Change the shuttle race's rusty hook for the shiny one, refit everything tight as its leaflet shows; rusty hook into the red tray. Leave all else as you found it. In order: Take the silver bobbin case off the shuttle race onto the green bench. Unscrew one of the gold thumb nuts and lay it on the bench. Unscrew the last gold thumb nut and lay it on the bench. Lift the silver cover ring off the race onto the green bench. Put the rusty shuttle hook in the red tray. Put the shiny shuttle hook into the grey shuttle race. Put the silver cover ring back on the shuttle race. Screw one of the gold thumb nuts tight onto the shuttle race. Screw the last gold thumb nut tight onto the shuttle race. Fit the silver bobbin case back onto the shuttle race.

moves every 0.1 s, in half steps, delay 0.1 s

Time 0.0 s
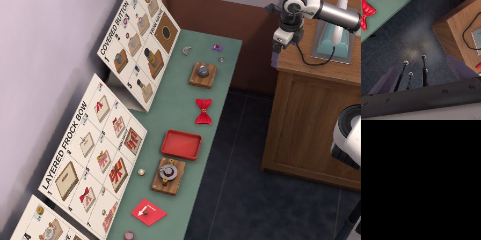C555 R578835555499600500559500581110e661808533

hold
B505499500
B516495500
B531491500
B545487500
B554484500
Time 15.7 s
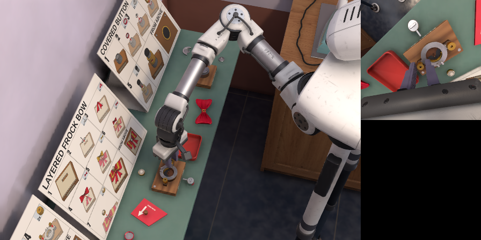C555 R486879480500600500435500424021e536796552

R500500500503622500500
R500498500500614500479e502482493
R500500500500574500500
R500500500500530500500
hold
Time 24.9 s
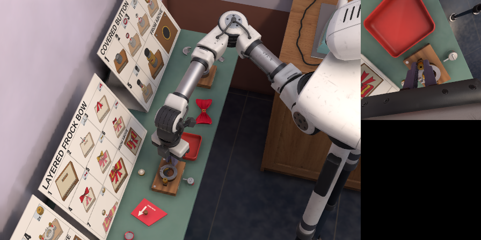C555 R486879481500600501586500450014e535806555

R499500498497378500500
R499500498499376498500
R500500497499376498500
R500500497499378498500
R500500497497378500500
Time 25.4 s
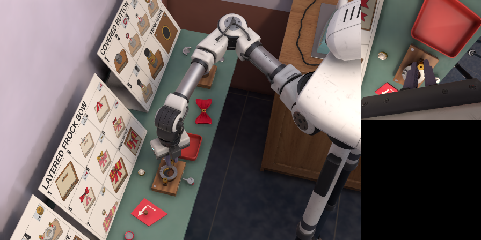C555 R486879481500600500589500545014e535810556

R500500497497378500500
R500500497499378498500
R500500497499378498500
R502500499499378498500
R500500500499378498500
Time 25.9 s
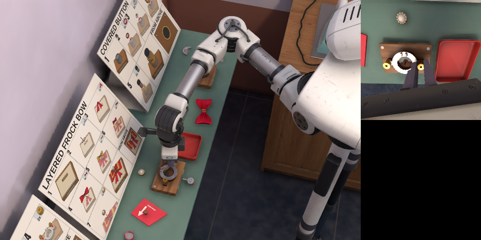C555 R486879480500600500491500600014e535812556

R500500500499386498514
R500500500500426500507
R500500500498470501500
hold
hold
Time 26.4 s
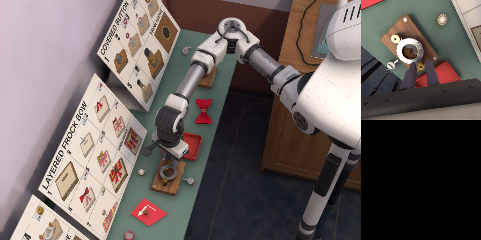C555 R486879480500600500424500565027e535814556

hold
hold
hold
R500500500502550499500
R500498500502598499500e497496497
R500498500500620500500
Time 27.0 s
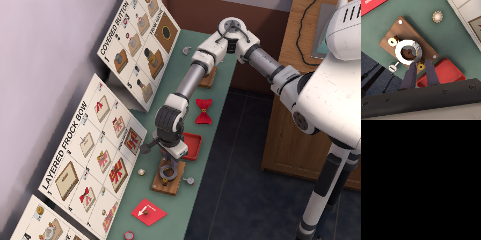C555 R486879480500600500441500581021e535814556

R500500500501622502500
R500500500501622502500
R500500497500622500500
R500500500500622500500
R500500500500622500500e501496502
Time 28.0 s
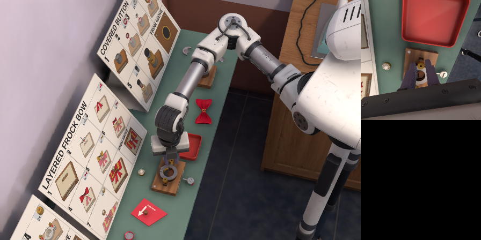C555 R486878480500600500599500513021e535809556

R500500500501622502500
R500500500501622502500
R500500500500622500500
R500500500500622500500
R500500500500622500500
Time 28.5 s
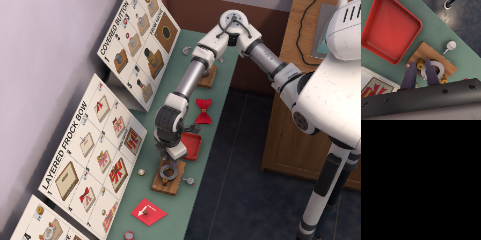C555 R486878480500600500548500412021e535804555

R502500499502622499500
R500498500502622499500
R500500500501622502500e501484494
R500500500501622502500
R500500500500622500500
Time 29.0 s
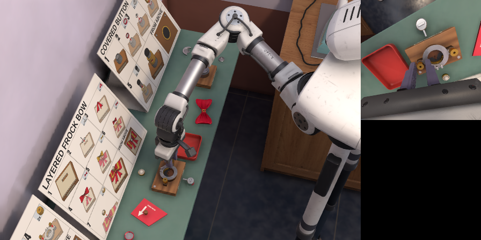C555 R486878480500600500444500417021e536799553

R500500500502622499500
R500500500503622500500
R500500500501614502479
R500500500500574500500
hold
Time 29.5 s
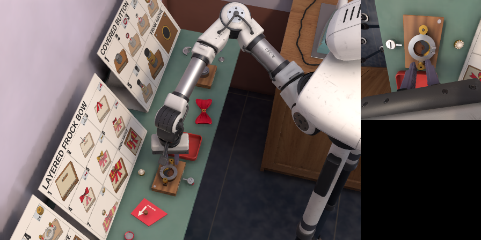C555 R486878480500600500400500507021e536792551

R500500500500504500500
hold
hold
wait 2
R500498500500452500500
R500498500500404500500
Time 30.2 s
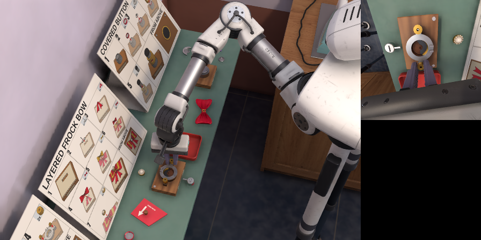C555 R486878480500600500401500512014e536792550

R500498500499380498500
R500498500499378498500
R500498500497378500500
R500498500497380500500
R499498498500380500500
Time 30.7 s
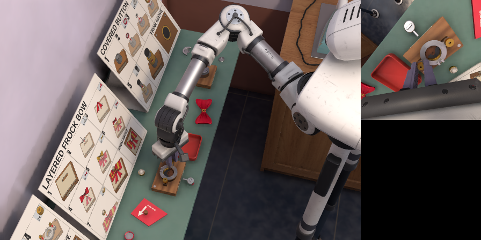C555 R486878480500600500435500424014e536797553

R499498498500378500500
R499498498497378500500
R499498498497378500500
R499498498497378500500
R499498498497378500500
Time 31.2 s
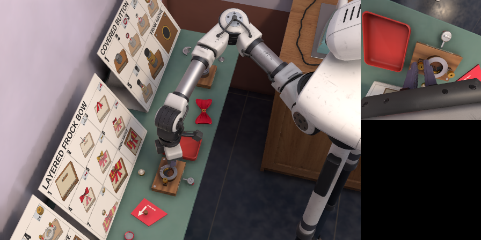C555 R486878481500600500537500407014e536803554

R499498498497378500500
R499498498497378500500
R499498498497378500500
R500498497499378498500
R500498497499378498500
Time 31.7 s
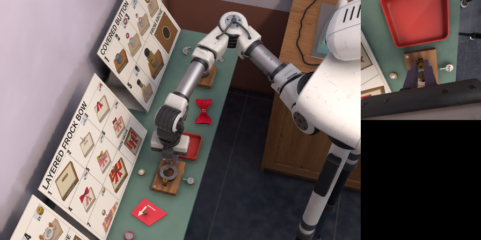C555 R486878481500600500599500490014e535807555

R500498497499378498500
R500498497497378500500
R500498497497380500500
R500498497499380498500
R500498497499378498500
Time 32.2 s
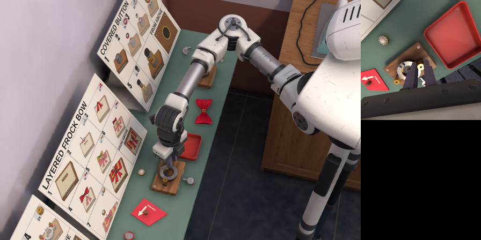C555 R486878481500600500555500583014e535811556

R500496497499376498500
R502496499499376498500
R502494499499374498500
R502494499499382498500
R500498500500424500500
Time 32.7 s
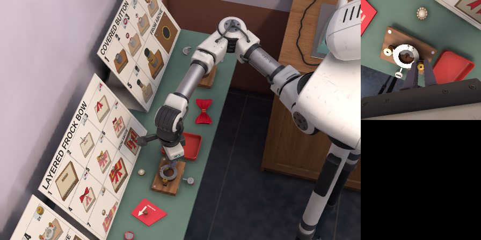C555 R486878480500600500450500587014e535813556

hold
hold
hold
R500488500e501502502
R504478499500508500500
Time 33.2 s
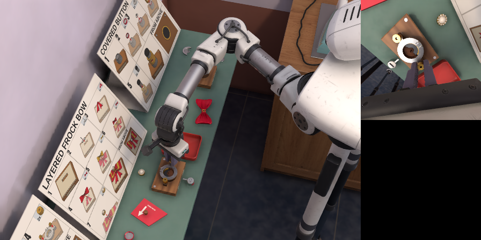C555 R486878480500600500424500566014e535814556

R527482496500550500500
R554496490500594500500
R570518488500618500500
R567538487500624500500
R549552491500626500500
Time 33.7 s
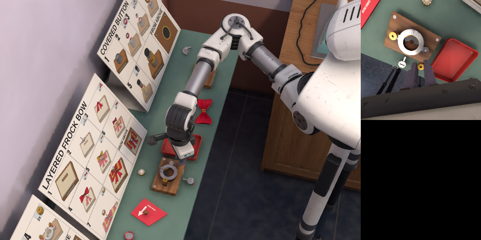C555 R493875479500600500460500592014e538811558

R529554495500618500500
R513542497500576500500
R504526499500530500500
R500514500
R500508500500500500514
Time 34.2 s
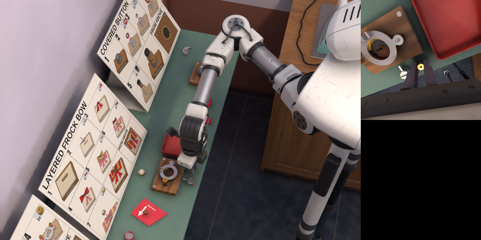C555 R503887477500600500547500588014e539814559

R500504500500500500510e499508498
Re500508500
hold
hold
hold
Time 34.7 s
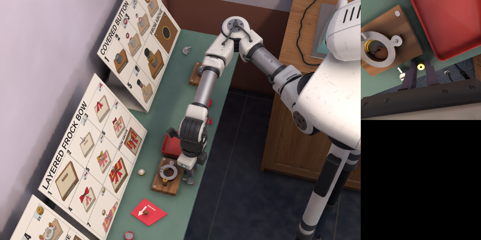C555 R503888477500600500547500588024e539815559

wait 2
R500488500
R499472498500508500500
R489454493500550500500
R476444486500594500500
R456446471500618500500
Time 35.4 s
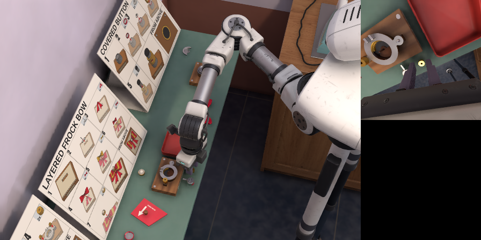C555 R502883477500600500559500581024e539813559

R439456459501624502500
R428472452501626502500
R428484452500626500500
R443496461500624500500
R457502473501616502500
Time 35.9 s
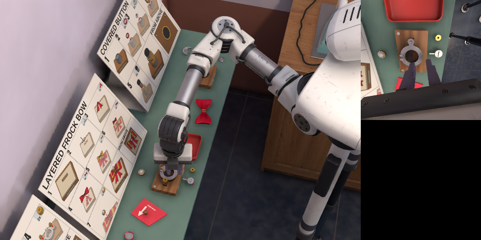C555 R487873467500600500599500485024e527805547

R479504486501576502500e484496480
R492502496
hold
R500500500
hold
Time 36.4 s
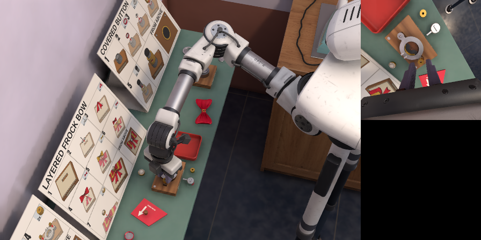C555 R481874463500600500576500435024e523803542

R500500500500500500500
R500508500
R500524500
R502530499
R500524500
R500512500
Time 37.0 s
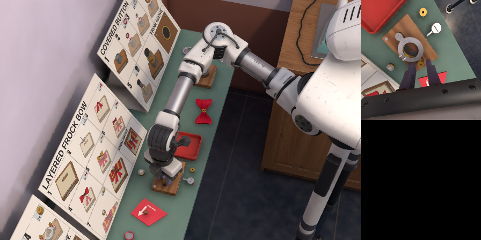C555 R481877463500600500576500435024e523805542

hold
hold
R500500500500500500476
hold
hold
hold
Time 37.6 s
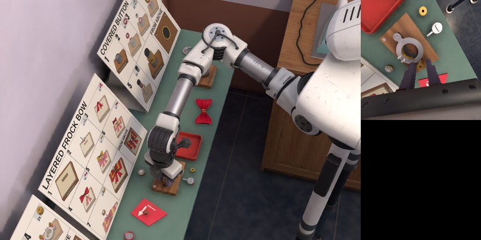C555 R481879463500600500576500435018e522806542

hold
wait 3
R500500500500454500500
R500500500500410500500
R500500500499388498500
R500500500499388498500
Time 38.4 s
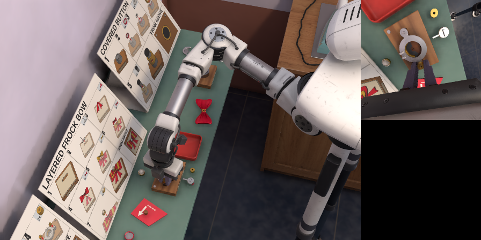C555 R481879463500600500588500452014e522807542

R500500500499388498500
R500500500497386500500
R500500500499386498500
R500500500499386498500
R500500500500386500500
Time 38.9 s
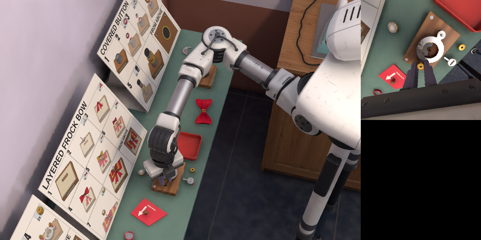C555 R481879463500600500582500558014e522810543

R500500500500386500500
R499500498499388498500
R499500498499388498500
R499500498499386498500
R499500498498386501500
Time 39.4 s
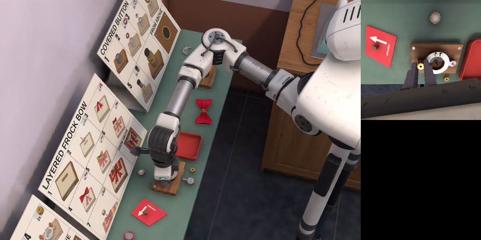C555 R481879463500600500494500600014e522813543

R499500498498386501500
R499500498500394500515
R499500498499432498507
hold
R499500498498496501500
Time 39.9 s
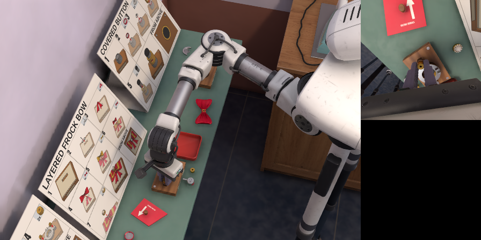C555 R481879463500600500418500558014e522814543

hold
R500500500500500500500
R500500500500508500500
R500500500500548500500
R502500499500594500500
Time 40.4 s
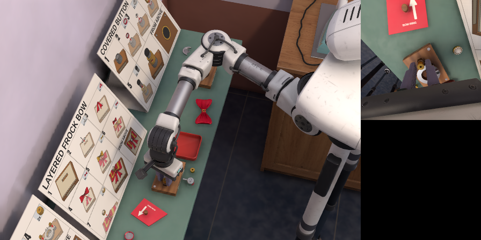C555 R481879463500600500418500557021e522814544

R500500500500618500500e500500500
R500500500500622500500
R500500500500624500500
R500500500502624499500
R500500500501622502500
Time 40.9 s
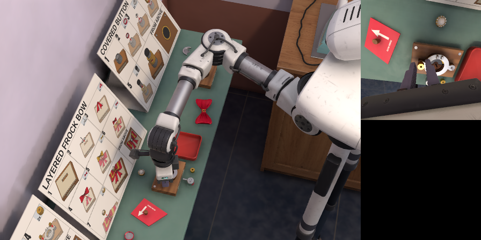C555 R481879463500600500502500600021e522813544

R500500500501622502500
R500500500500622500500
R500500500500624500500
R500500500500624500500
R500500500500622500500
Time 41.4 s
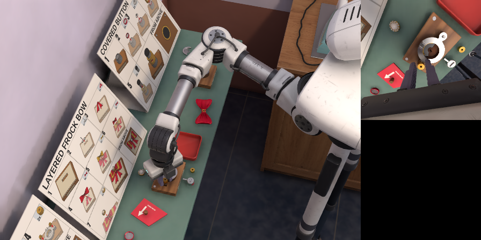C555 R481879463500600500590500544021e522810543

R500500500501622502500
R500500500501622502500
R502500499500622500500
R500500500500624500500
R500500500500624500500e502490499
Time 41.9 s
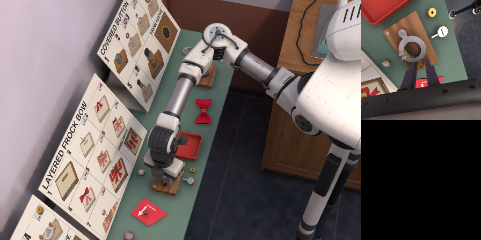C555 R481879463500600500580500440021e523805542

R500500500500622500500
R500500500502622499500
R500500500503624500500
R500500500501624502500
R500500500501622502500
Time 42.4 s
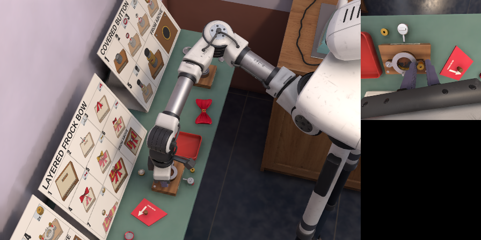C555 R481879463500600500482500402021e523801541

R500500500500622500500
R500500500500614500479
R500500500500574500500
R500500500500530500500
R500500500
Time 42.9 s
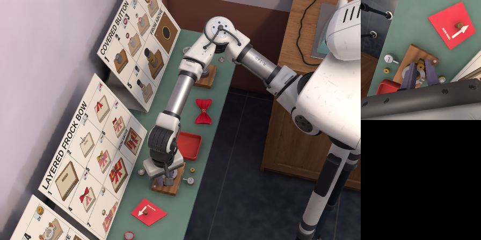C555 R481879463500600500409500459021e524796539

hold
hold
hold
hold
R500500500500450500500
R500500500500402500500
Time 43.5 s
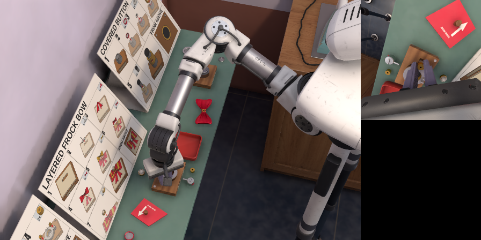C555 R481879463500600500409500458014e524796539

R500500500500380500500
R500500500499378498500
R498500501499376498500
R498500501499376498500
R499500498500378500500
